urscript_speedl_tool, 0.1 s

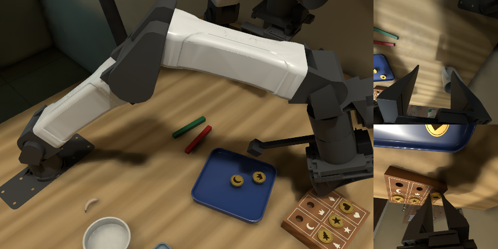R 243 541 363, 42 91 -7, 13 1 99, 24. L 151 428 668, 1 100 4, 63 -4 77, 75. Camera 582, 0 72 69, 100 0 0

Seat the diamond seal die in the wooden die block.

speedl(in_tool([0.000, 0.000, 0.000, 0.00, 0.00, 0.00]), a=5) # right
rq_move(182) # right
speedl(in_tool([0.000, 0.000, 0.000, 0.00, 0.00, 0.00]), a=5) # left
rq_move(0) # left
